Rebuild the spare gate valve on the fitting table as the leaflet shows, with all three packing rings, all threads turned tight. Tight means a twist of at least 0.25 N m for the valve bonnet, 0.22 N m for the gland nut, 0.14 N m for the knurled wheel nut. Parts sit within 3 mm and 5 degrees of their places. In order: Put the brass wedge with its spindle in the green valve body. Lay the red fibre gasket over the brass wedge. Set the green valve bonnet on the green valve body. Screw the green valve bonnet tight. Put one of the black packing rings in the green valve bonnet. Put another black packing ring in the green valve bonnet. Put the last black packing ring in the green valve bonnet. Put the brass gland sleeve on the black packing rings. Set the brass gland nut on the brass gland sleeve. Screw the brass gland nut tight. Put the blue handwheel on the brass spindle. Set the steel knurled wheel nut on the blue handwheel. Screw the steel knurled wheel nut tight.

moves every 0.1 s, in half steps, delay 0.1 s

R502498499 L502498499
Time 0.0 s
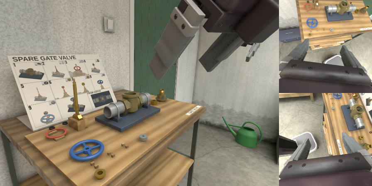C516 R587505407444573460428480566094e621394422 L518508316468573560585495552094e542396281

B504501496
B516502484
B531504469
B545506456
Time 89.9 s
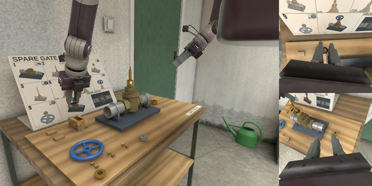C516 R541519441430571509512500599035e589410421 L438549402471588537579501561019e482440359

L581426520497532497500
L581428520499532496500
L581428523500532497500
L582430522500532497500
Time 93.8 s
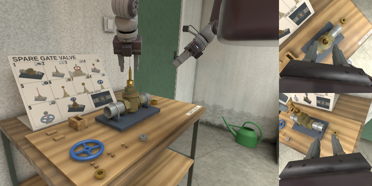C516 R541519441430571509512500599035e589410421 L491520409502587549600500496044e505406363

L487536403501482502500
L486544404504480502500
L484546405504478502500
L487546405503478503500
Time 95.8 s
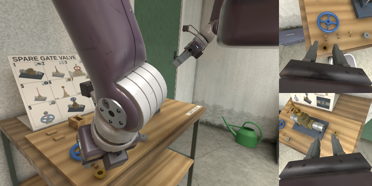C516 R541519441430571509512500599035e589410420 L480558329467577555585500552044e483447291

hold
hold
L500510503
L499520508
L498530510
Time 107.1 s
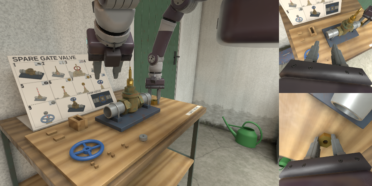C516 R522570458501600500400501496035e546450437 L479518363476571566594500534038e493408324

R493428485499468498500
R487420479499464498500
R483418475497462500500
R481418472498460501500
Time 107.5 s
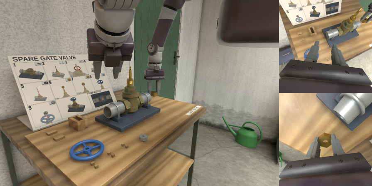C516 R520557456501600500403501475035e546438434 L479518363476571566594500534038e493408324

R480420470500460500500
R480420470500460500500
R481420469499462498500
R478422466499462498500
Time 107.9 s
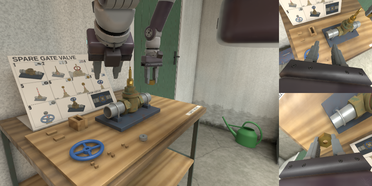C516 R516540450500600500414500449035e546423428 L479518363476571566594500534038e493408324

R477424464497460500500
R473426460498460501500
R469432455500462500500
R466440448500462500500
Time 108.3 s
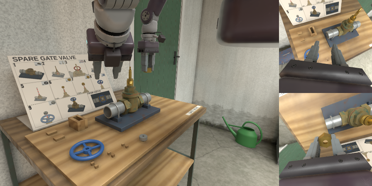C516 R511524443500600499432500426035e548412421 L479518363476571566594500534038e493408324

R460450442498462501500
R457464434498460501500
R455478433500460500500
R457492434500462500500
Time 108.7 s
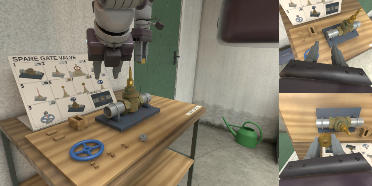C516 R502514431500600499456499410035e547406412 L479518363476571566594500534038e493408324

R459502437498466501500
R468506451498474501500
R480508467498482501500
R491504484
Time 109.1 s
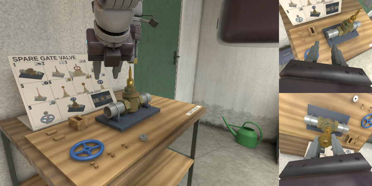C516 R494514418501600499479499402035e542409405 L478518363476571566594500534038e493408324

hold
hold
R504498502500500500500
R503500500
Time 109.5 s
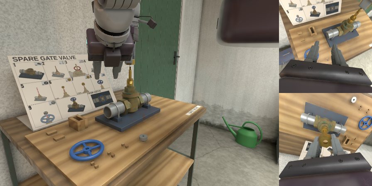C516 R492515416500600499482499402035e541410404 L478518363476571566594500534038e493408324

R503514503502500499500
R504528505
R504534505
R504536502
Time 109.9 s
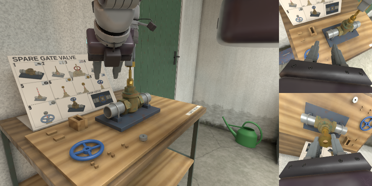C516 R492518416501600499483500402035e540412404 L478518363476571566594500534038e493408324

R506534500
R504530499
R503518500
R503510500500492500500
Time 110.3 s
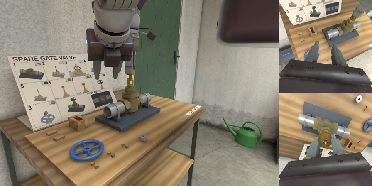C516 R493526417501600499482500402035e538417405 L478518363476571566594500534038e493408324

R503502500500454500500
R503500500500412500500
R503500500501392502500
R503500500501388502500
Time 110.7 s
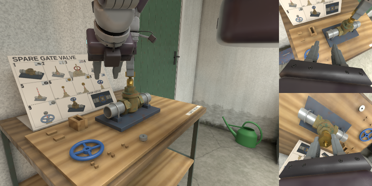C516 R492527417502600499515499401035e537418405 L478518363476571566594500534038e493408324

R503498500500388500500
R503498500500396500500
R503500500500434500500
R503498500500474500500
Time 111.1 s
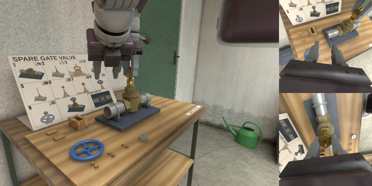C516 R493528417501600500581499442035e537418405 L478518363476571566594500534038e493408324

hold
hold
R503508500
R502518499
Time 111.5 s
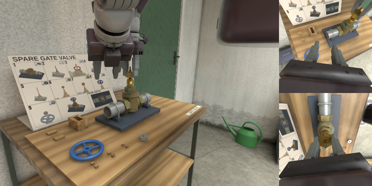C516 R493528417502600500587498451035e537418405 L478518363476571566594500534038e493408324

R502520499
R503516500
R503510500
R503506500501506502500
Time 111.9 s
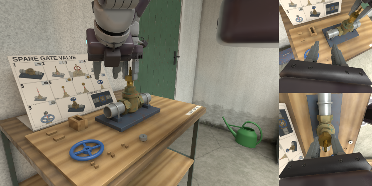C516 R492532417502600500587498451035e536421405 L478518363476571566594500534038e493408324

R503502500501544502500
R503502500500584500500
R503502500500604500500
R503502500500608500500
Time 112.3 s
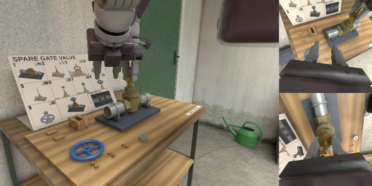C516 R492533417502600500569499428035e536422405 L479518363476571566594500534038e493408324

R503502500500608500500
R503502500500608500500
R503502500500610500500
R503502500500610500500
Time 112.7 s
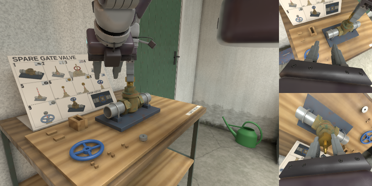C516 R492533417501600499498499400035e536422405 L479518363476571566594500534038e493408324

R503502500500610500500
R503502500500608500500
R503502500500608500500
R503502500500610500500
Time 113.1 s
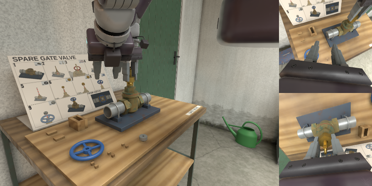C516 R492533417501600499428500431035e536422405 L479518363476571566594500534038e493408324

R503502500500610500500
R503502500500608500500
R503502500500608500500
R503502500500610500500
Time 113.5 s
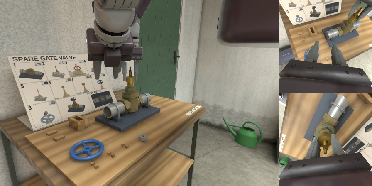C516 R492533417501600500400501503035e536422405 L479518363476571566594500534038e493408324

R503502500500610500500
R503502500500608500500
R503502500500608500500
R503502500500602500500
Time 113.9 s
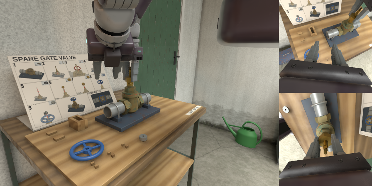C516 R492533417501600500431501573035e536422405 L479518363476571566594500534038e493408324

R503502500500566500500
R503502500500526500500
hold
hold
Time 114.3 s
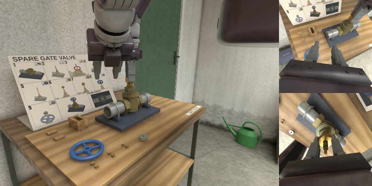C516 R492533417501600500473500596035e536422405 L479518363476571566594500534038e493408324

R503502500500500500513
hold
hold
hold
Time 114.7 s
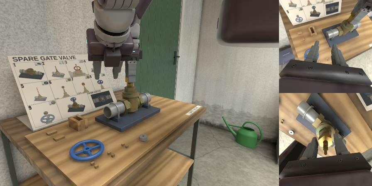C516 R492533417501600500473500596048e536422405 L478518363476571566594500534038e493408324

R503498500500494500500
R503498500500456500500
R503498500500414500500
R503498500500394500500
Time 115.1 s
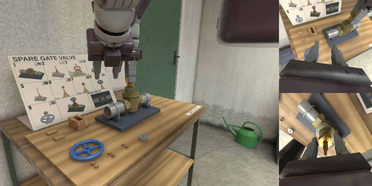C516 R492533417501600500461501592048e536423405 L478518363476571566594500534038e493408324

R503498500500390500500
R503498500500390500500
R503498500500390500500
R503498500500390500500
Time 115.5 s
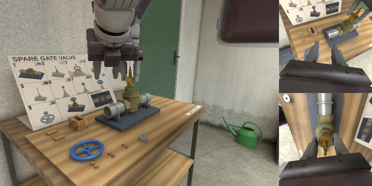C516 R492533417501600500407501538048e536422405 L478518363476571566594500534038e493408324

R503498500500390500500
R503498500499390498500
R503498500499390498500
R503498500500390500500
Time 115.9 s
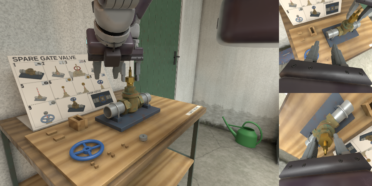C516 R492533417501600500409501459048e536422405 L478518363476571566594500534038e493408324

R503498500500390500500
R503498500500390500500
R503498500500390500500
R503498500500390500500
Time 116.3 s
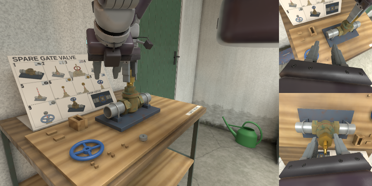C516 R492533417501600500466500406048e536423405 L478518363476571566594500534038e493408324

R503498500500390500500
R503498500500390500500
R503498500500390500500
R503498500500390500500
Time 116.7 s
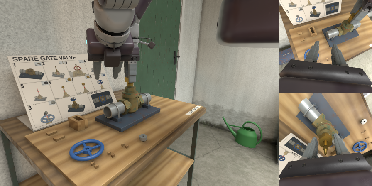C516 R492533417501600500545499411048e536423405 L478518363476571566594500534038e493408324

R503498500500390500500
R503498500500390500500
R503498500500390500500
R503498500500390500500
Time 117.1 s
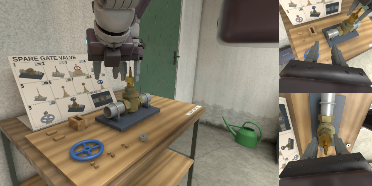C516 R492533417502600500595498470048e536423405 L478518363476571566594500534038e493408324

R503498500500390500500
R503498500500390500500
R503498500500398500500
R503498500500436500500
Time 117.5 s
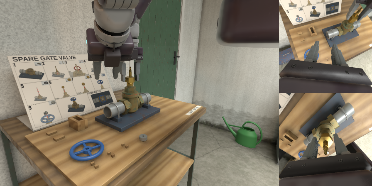C516 R492533417502600500588498548048e536423405 L478518363476571566594500534038e493408324

R503498500498476501500
hold
R503498500500500500474
hold
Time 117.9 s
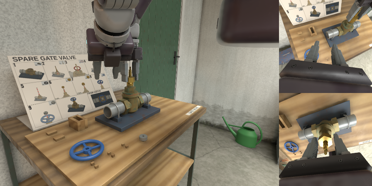C516 R492533417501600500570499572048e536422405 L478518363476571566594500534038e493408324

hold
hold
R503498500501508502500
R503498500501546502500
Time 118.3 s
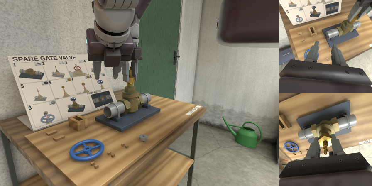C516 R492533417502600500570499571035e536423405 L478518363476571566594500534038e493408324

R503498500500586500500
R503498500500606500500
R503498500501610502500
R503498500500610500500
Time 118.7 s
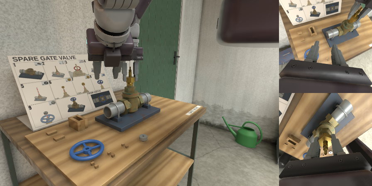C516 R492533417501600500598499518035e536423405 L478518363476571566594500534038e493408324

R503498500500610500500
R503498500501610502500
R503498500500610500500
R503498500500610500500
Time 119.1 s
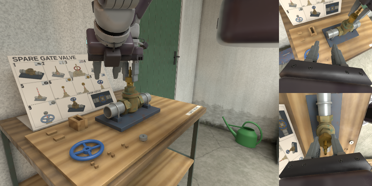C516 R492533417502600500581499441035e536423405 L478518363476571566594500534038e493408324

R503498500501610502500
R503498500500610500500
R503498500500610500500
R503498500500610500500
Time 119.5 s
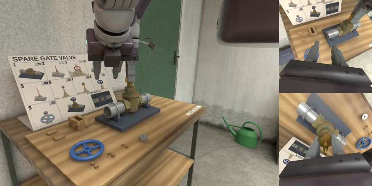C516 R493533417501600499514499401035e536423405 L478518363476571566594500534038e493408324

R503498500500610500500
R503498500500610500500
R503498500500610500500
R503498500500610500500
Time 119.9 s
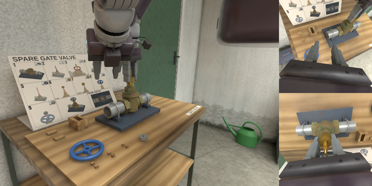C516 R492533417501600499438500421035e536423405 L478518363476571566594500534038e493408324

R503498500500610500500
R503498500500610500500
R503498500500610500500
R503498500500610500500
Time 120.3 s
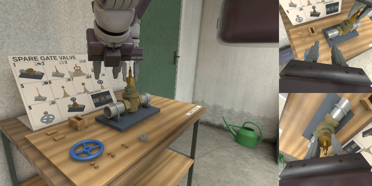C516 R492533417501600499401501490035e536423405 L478518363476571566594500534038e493408324

R503498500500610500500
R503498500500610500500
R503498500500610500500
R503498500500610500500
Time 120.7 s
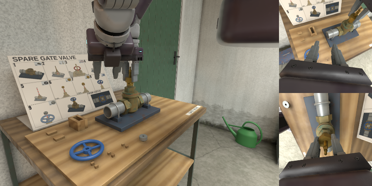C516 R492533417501600500424501565035e536423405 L478518363476571566594500534038e493408324

R503498500500604500500
R503498500500566500500
R503498500500526500500
hold
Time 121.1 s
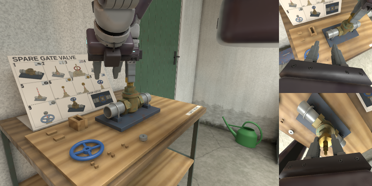C516 R492533417501600500473500596035e536423405 L478518363476571566594500534038e493408324

hold
R503498500500498500513
hold
R503498500500500500500
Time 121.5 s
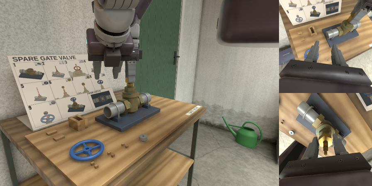C516 R492533417501600500473500596048e536423405 L478518363476571566594500534038e493408324

hold
R503498500500492500500
R503498500500456500500
R503498500500416500500
R503500500500394500500
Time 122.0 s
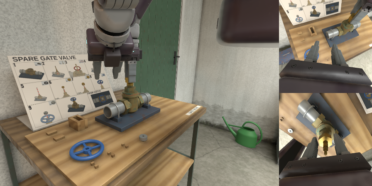C516 R492533417501600500461501592048e536423405 L478518363476571566594500534038e493408324

R503498500500390500500
R503498500500390500500
R503498500500390500500
R503498500500390500500
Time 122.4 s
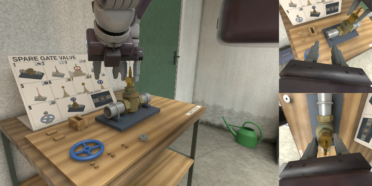C516 R492533417501600500407501538048e536423405 L478518363476571566594500534038e493408324

R503498500500390500500
R503498500500390500500
R503498500500390500500
R503498500500390500500
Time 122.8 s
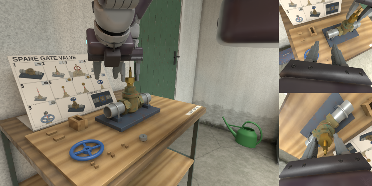C516 R492533417501600500409501459048e536423405 L478518363476571566594500534038e493408324

R503498500500390500500
R503498500500390500500
R503498500500390500500
R503500500502390499500
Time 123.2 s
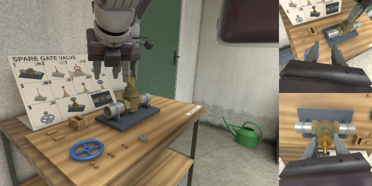C516 R492533417501600500466500406048e536423405 L478518363476571566594500534038e493408324

R503500500502390499500
R503498500500390500500
R503498500500390500500
R504498499500390500500
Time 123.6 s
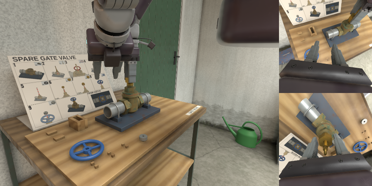C516 R492533417501600500544499410048e536423405 L478518363476571566594500534038e493408324

R504498499500390500500
R503498500500390500500
R503498500500390500500
R503498500500390500500
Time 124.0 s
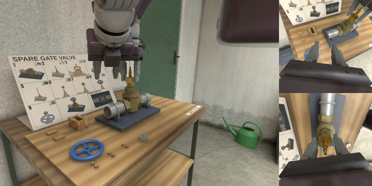C516 R492533417501600500595499470048e536423405 L478518363476571566594500534038e493408324

R503498500500390500500
R503498500500390500500
R503498500500398500500
R503498500500434500500
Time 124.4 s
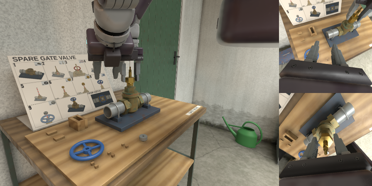C516 R492533417502600500588499548048e536423405 L478518363476571566594500534038e493408324

hold
hold
R503498500500500500474
hold
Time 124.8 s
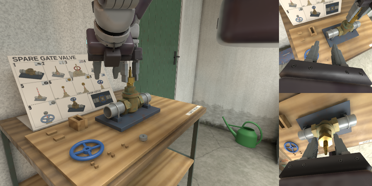C516 R492533417502600500570499571048e536423405 L478518363476571566594500534038e493408324

hold
hold
R503498500500508503500
R503498500500546503500
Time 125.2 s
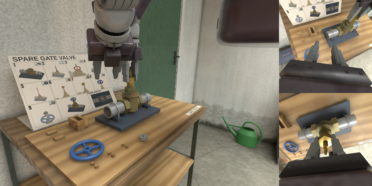C516 R492533417502600500570499571035e536423405 L478518363476571566594500534038e493408324

R503498500500586500500
R503498500500606500500
R503498500500610500500
R503498500500610500500
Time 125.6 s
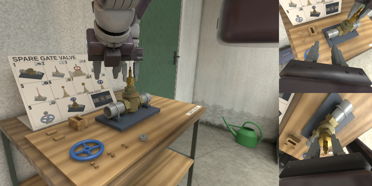C516 R492533417502600500598498518035e536423405 L478518363476571566594500534038e493408324

R503498500500610500500
R503498500500610500500
R503498500501610502500
R503498500501610502500
